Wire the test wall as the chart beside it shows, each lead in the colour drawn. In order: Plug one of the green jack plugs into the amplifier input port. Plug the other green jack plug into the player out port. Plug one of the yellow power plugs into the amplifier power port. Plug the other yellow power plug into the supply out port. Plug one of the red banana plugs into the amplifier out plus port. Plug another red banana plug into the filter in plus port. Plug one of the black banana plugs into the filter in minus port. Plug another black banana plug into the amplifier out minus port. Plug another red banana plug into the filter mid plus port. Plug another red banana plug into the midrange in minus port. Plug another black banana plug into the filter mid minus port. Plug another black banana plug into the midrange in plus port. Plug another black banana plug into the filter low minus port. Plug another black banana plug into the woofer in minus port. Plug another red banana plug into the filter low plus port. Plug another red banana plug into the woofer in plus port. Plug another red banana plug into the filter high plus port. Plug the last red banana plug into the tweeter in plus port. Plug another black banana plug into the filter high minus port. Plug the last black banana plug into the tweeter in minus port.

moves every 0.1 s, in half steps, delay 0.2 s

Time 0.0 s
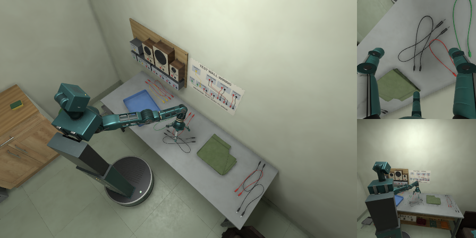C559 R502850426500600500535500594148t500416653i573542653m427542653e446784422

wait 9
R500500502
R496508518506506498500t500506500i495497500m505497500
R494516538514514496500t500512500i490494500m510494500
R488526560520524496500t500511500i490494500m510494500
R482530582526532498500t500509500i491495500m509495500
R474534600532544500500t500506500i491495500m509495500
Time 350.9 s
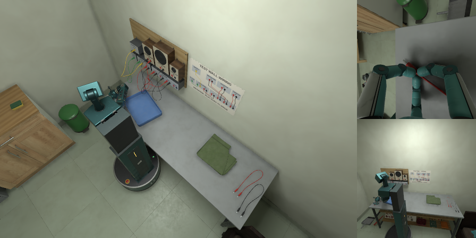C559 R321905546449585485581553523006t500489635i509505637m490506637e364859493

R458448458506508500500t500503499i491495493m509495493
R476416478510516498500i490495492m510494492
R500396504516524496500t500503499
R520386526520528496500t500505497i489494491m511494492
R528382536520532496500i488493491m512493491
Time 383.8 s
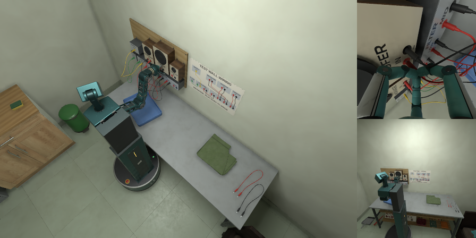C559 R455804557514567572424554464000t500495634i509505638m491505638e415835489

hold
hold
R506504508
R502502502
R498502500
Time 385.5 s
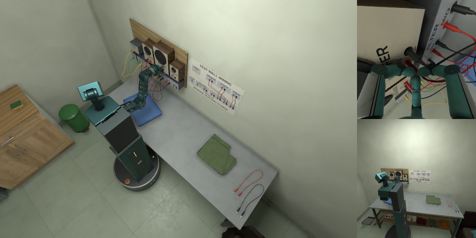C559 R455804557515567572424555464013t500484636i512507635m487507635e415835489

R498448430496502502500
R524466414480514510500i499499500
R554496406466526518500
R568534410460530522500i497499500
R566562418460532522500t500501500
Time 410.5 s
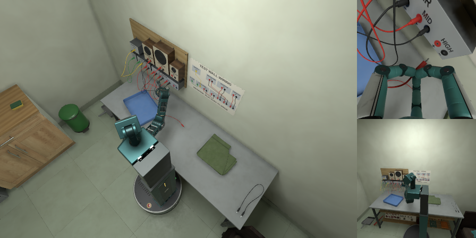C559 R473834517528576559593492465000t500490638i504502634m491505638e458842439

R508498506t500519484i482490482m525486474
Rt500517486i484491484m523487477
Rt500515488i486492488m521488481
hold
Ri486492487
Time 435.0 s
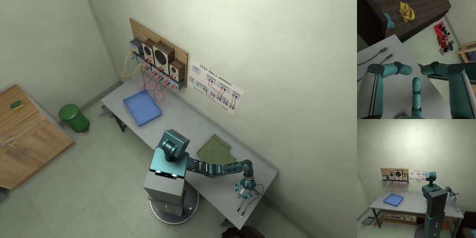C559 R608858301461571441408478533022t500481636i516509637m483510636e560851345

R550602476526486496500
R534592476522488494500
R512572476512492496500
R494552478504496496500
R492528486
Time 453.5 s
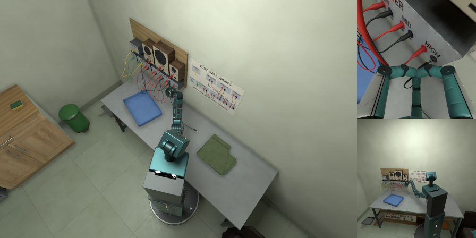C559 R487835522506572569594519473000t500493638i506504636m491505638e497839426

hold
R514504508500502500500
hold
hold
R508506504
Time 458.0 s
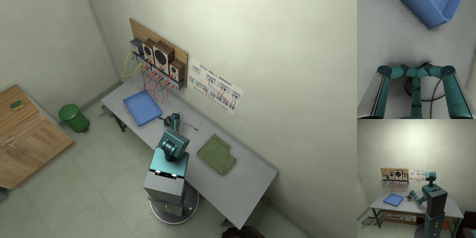C559 R476903482492585552580474554000t500492639i506503636m491505638e493870399

R500498498t500491497i508504499m495503497
R500496498t500489499i510506501m492504499
R500494498t500488501m491505501
R500488492t500495501m495503502
R502480488
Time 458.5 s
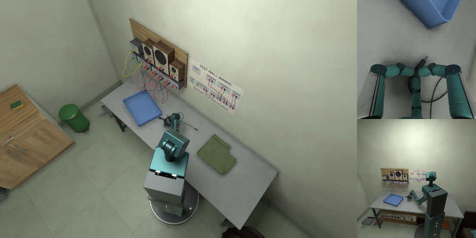C559 R476902482492585552580474554015t500484636i513507635m486508635e493870399

R504470482t500501500
R504466478
R502476484m501500500
R500490494
R500498500500500500500
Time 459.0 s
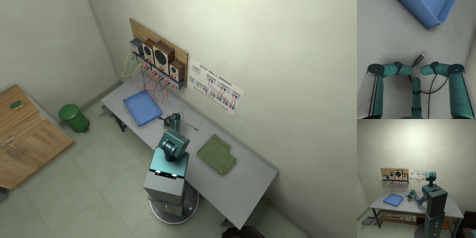C559 R477896478492585553580474554022t500481637i516509636m483510637e493871398

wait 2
R500500500
R500502500
R500510506502494500500
R498520510502488502500
R500524516502482502500
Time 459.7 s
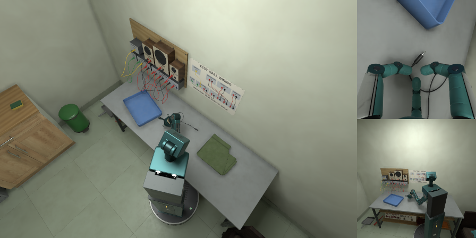C559 R477896477492585553580473554021t500481637i516509636m484509637e493871397

R500526516502480500500
R498524516500484498500
R496524514496488498500
R496520514
R498514510
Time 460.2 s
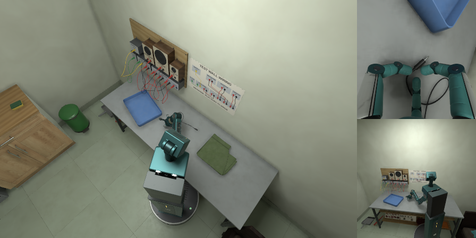C559 R476902481484584551571473565021t500481637i516509636m484509637e494869400

R498510504
R498504502
R500502502
hold
hold
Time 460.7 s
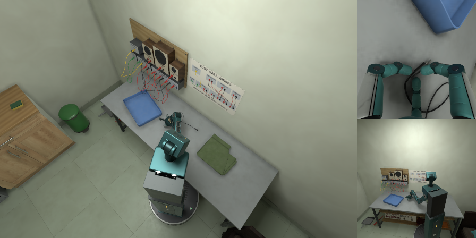C559 R475905483484585550570474567021t500481637i516509636m484509637e494868402

hold
R500502500t500505500i496498500m504497500
hold
R500504500t500505500i496498500m505497500
Rt500504500i496498500m505497500
R500504500t500504500i496498500m504497500
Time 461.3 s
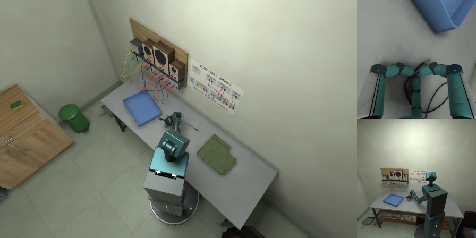C559 R476905483484585550570474567013t500485637i513508636m487507637e494868402

R498506500t500504500i500500501m505497500
Rt500503498i496498498m504497497
R500506500t500503497i495497496m505497495
hold
Ri496498498
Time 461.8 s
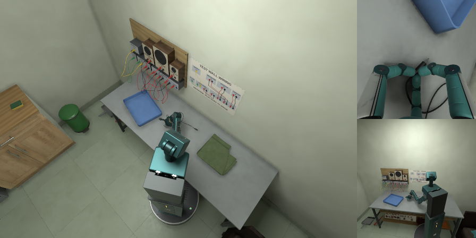C559 R475905483484585551570473567007t500488637i511506636m490506638e494868402

Ri498499500m505497495
Rt500504497m506496495
R500502500m507496494
R500484500t500505496i498499500m508495493
R500464500502500502500
R506438506508504506500t500506495i497498499m509494492
R516424506514510510500t500507495i494496496
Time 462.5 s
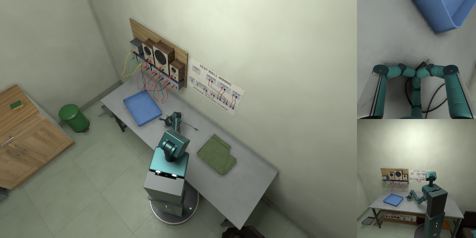C559 R475905483484585550569474567004t500488636i508505634m491505637e494868402

R534412494520516520500i494497496m510494492
R548406482524522528500t500508495i494497496
R542398496518530526500i494496496m512493491
R524392520510536520500t500509494i493496495m512493490
R508388538502540518500i492496495m513492490
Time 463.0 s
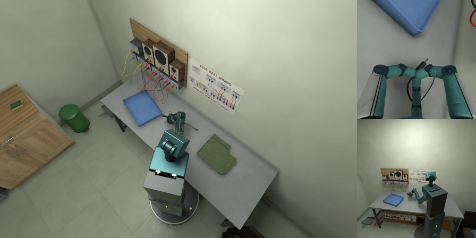C559 R482884483480574564580475555002t500489636i506503633m491505636e499870399

R500388542500542520500t500510494i492495494m514492489
R502386538502542524500t500511493i491495493m515491488
R508388534506540526500t500511492i490494492m516491487
R510388538508538524500t500512491i489494491m517490486
R502396546508540522500t500513491m517490485
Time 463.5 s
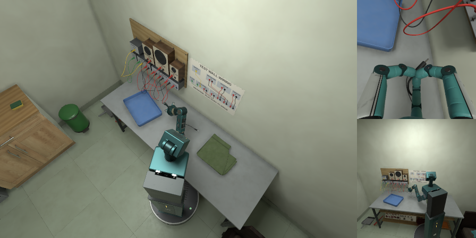C559 R485854491491569572597491521001t500490636i505503633m491505637e501861409

R474426554504546522500t500513490i488493490m518490484
R450462556498550522500t500514490i487493489m519489483
R456496560496544518500t500514489i487492488m519489482
R482516562496532512500t500515488m520488481
R512520552498516506500i486492487
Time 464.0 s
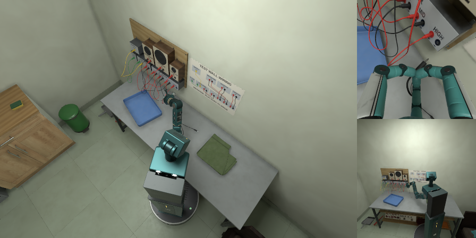C559 R482832504506566574598512481001t500490637i505503634m491505637e494850420

R526510538t500516487i485491486m521488480
R522504520m522487479
Rt500515488i486492487m521488481
Rt500515489i487492488m520489482
hold
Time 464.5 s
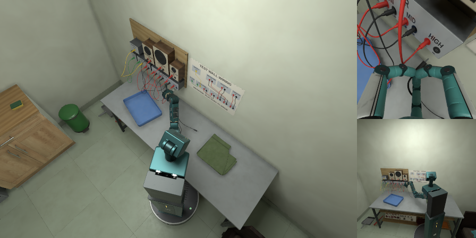C559 R483834516513569572593517467000t500490637i505503634m491505638e492846423

hold
R508500510500502500500
R514500518500504498500
R516500520502506498500
R516502520
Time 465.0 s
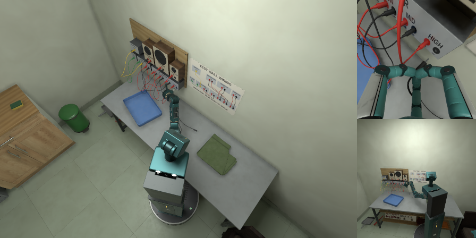C559 R484835516513568572593517467000t500490637i505503634m491505638e492845423

R514500518500502500500
R514498514
R512500512
R510500510
R508500508
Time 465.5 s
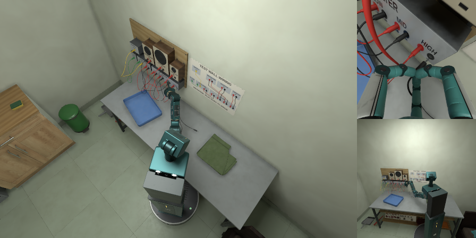C559 R488834521516568572592516464000t500490637i505503634m491505638e494842425

R506500508
R504500504
Rt500516487i485492486m521488480
Rt500517486i483490484m523487477
R502500502t500519484i482489481m525486474
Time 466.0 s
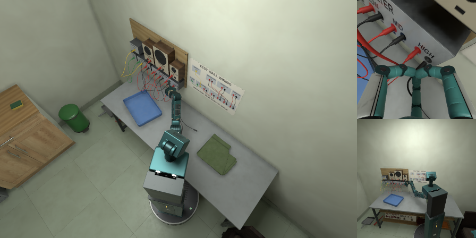C559 R489835523516568572592516464000t500490637i505503634m491505638e495841425

Rt500520483i481489480m526485473
R508500508
R514500512
R516500516
R516502516
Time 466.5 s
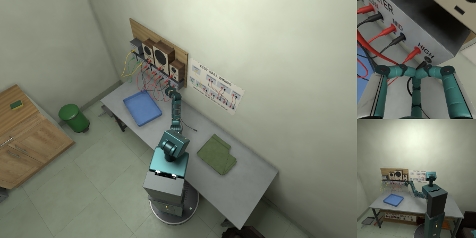C559 R489835523516568571592516464000t500490637i505503634m491505638e495841425

R518500516i481489480
R518502518
R518502518
R520502516
hold
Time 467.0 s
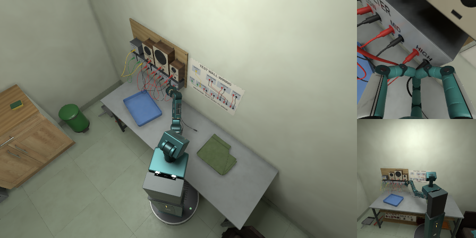C559 R490835525515569571592516465000t500490637i505503634m491505638e496839426

hold
R508502506
R504500502
R500500500
R498500498
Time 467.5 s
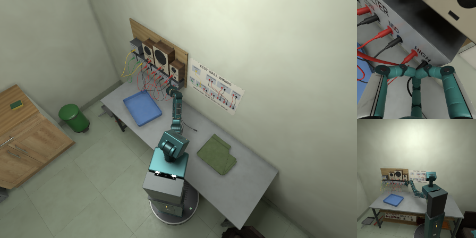C559 R491834525516568572592516464000t500490637i505503634m491505638e496839426

R498500496
Rt500519484i482490482m525486475
Rt500516487i486492486m521488480
R496500498t500515488i486492487m520488481
Rt500517486i484491485m522487478
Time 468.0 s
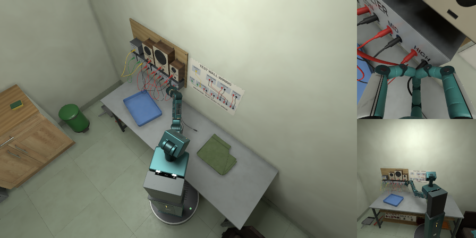C559 R491834525516568572592516464000t500490638i505503634m491505638e496840426

Rt500519484i482490482m524486475
R498500498t500518485i483490483m523487476
R500500500t500509491i492495491m514492486
R500498500t500497497i505503500m500500495
R500496498t500491499i511507502m492504498
R498492492t500490500m491505499
R494484482t500492501m492505501
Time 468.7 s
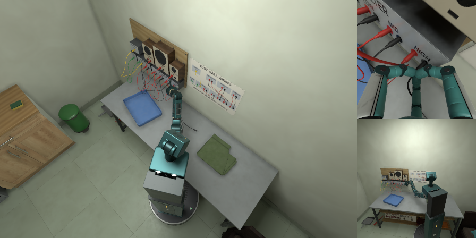C559 R491834525516568572592516464001t500490637i505503634m491505637e496840426

R492472470t500498500m497502501
R490456452
R500448436496508502500
R528454422488526506500
R558472416484542508500
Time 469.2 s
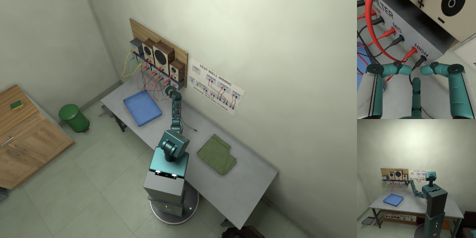C559 R490828519516568572592516464022t500480636i516509636m483510637e495840426

R576504418482552510500
R580534422484554512500
R576556426486552510500
R568572428484550506500
R558584434480550506500
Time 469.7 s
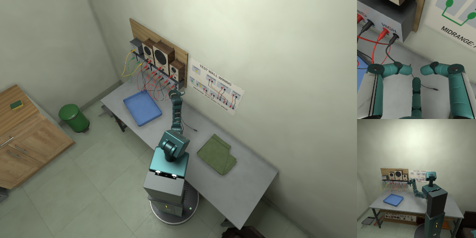C559 R504825497532577555572517433021t500481636i516509636m483510637e496843424

R550592442476550506500
R542602450472548504500
R534608456470544500500
R528612462470542498500
R524614464470542498500
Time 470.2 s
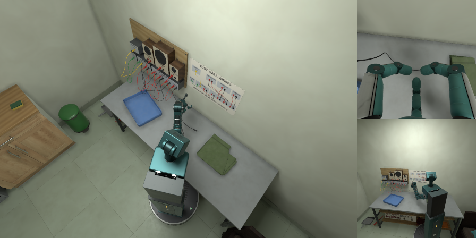C559 R520848480545587522535505406021t500481636i516509636m483510637e497855416

R524614462470544498500
R526608464474540498500
R532598466480530498500
R532582470488520498500
R526562478
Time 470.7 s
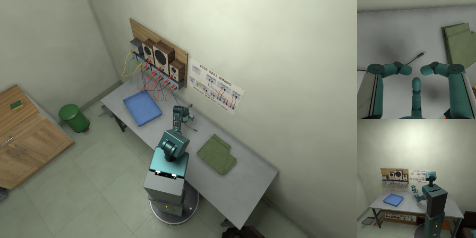C559 R527878469546586480497479402021t500481636i516509636m483510637e496862409

R520540486
R510518494
R502504498
hold
hold
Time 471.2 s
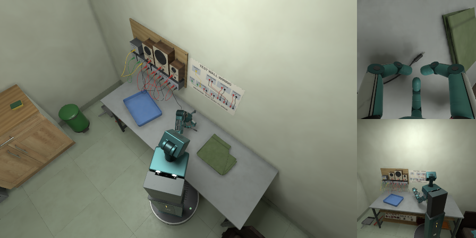C559 R533892463545585471488473404021t500481636i516509636m483510637e498867403

R506512498
R512524494
R516534490498498502500
R516534490
R516534490
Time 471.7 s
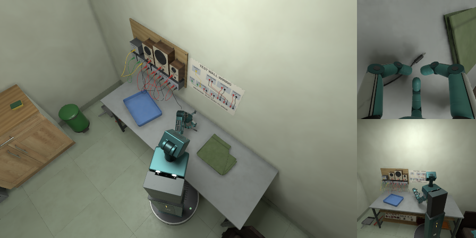C559 R534895463545585471488474404021t500481636i516509636m483510637e498868402

R516530490
R514524492
R510520494
R506514496
R504508498
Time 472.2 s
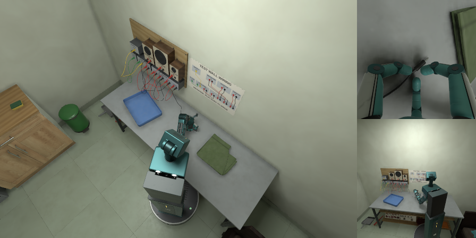C559 R538903460544585471489473404021t500481636i516509636m483510637e500870398

hold
hold
R500502498t500503500i498499500m503498500
R502502498t500505500i496498500m505497500
hold
R502504500t500504500i496498500m505497500
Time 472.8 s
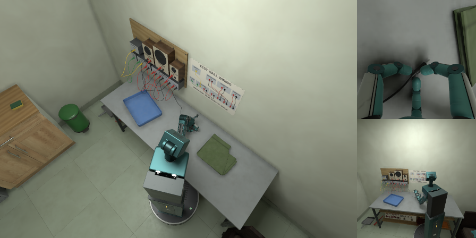C559 R539905459544585471489473404020t500481636i516509636m484509637e500871397

Rt500504500i496498500m505497500
R500504500t500504500i499500500
Rt500504500m501500499
Rt500502498i495497497m505497496
hold
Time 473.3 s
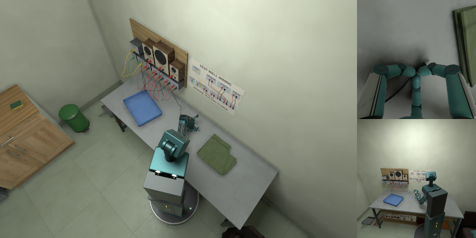C559 R539905459544585471489473404008t500488637i512507637m490506637e500871397

hold
R500482498t500502498i497499499
R500456500
R498424504502498500500
R490406508506494500500t500504497m506496495
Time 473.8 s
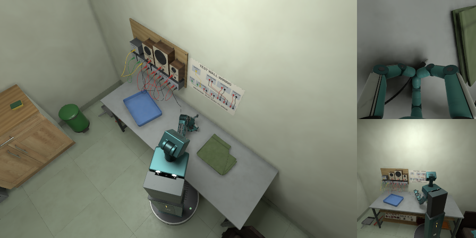C559 R539903459544585471489473404005t500488636i508505634m491505637e500871397

R474392520512482500500t500505497i498499500m507495495
R460386532518472502500t500506496m508495494
R450386540522466502500m508494494
R448388542524464504500t500507495i497498499m509494493
R448386542524464504500m509493492
